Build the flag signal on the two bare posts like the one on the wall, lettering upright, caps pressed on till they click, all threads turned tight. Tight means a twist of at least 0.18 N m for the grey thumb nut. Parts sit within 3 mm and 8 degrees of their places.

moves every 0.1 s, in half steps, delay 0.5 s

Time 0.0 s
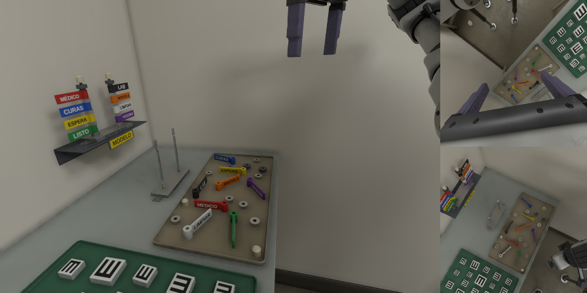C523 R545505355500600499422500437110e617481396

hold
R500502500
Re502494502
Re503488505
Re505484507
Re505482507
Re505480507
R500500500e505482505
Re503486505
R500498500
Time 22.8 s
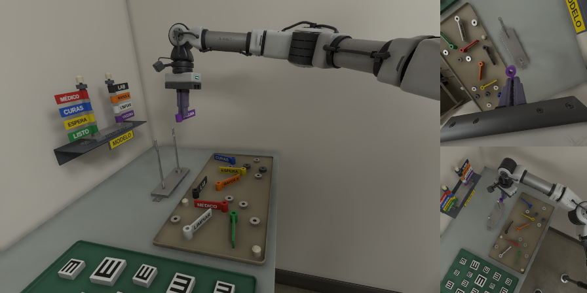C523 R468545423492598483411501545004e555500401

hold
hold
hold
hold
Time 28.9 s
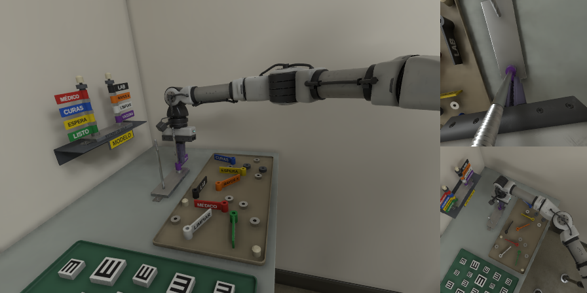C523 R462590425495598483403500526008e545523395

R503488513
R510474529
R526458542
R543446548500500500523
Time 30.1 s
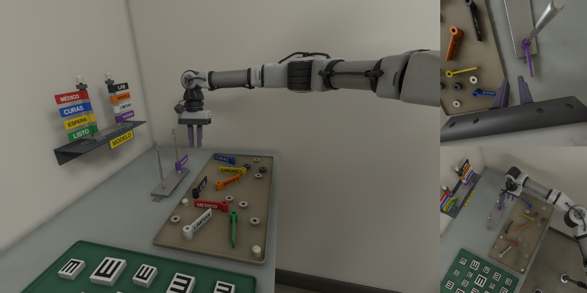C523 R479578433495598483403499526026e559517404

R523516370475466501500
R521516370476464499500
R518520373478466497500
R516526383478468496500
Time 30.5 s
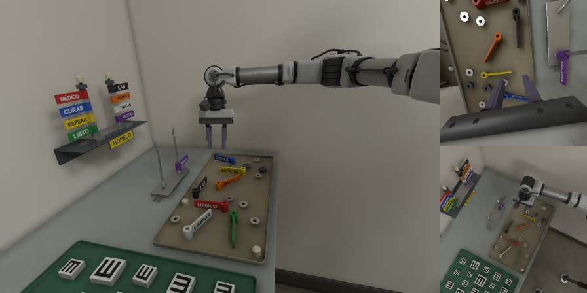C523 R497575417496597476401499515038e585516410

R512532413484476497500
R507536455490488498500
R503534484496496499500
R499524496
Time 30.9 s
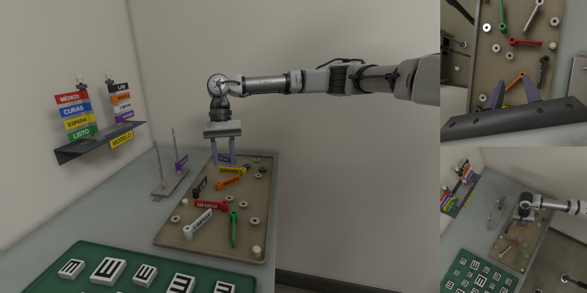C523 R502578390503592461401499489038e590522411

R498512498
R500504500
hold
hold
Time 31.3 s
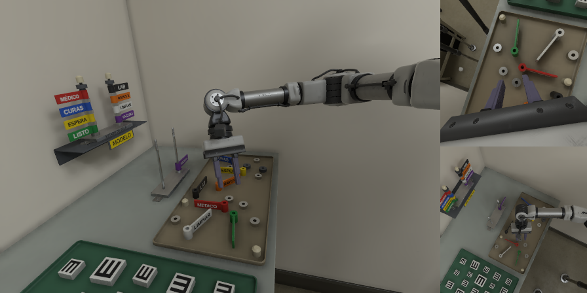C523 R505585375511588454403499476038e587529409

hold
R500514500
R500528502
R500534502
R500532500
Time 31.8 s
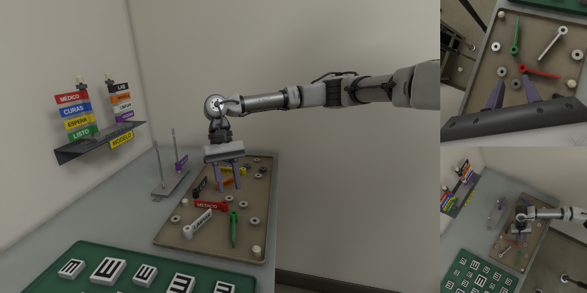C523 R505587374511588453403499475038e587531409

R500524500
R500514500
hold
hold
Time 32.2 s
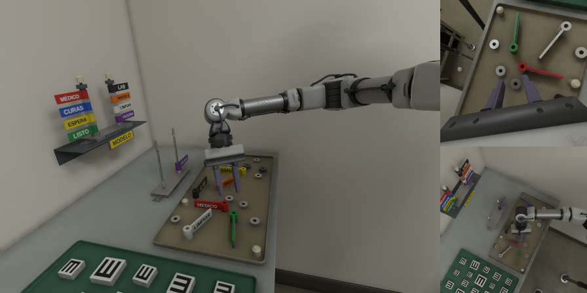C523 R505591374511588454403499475038e587532409

hold
R500500500500500500462
hold
hold
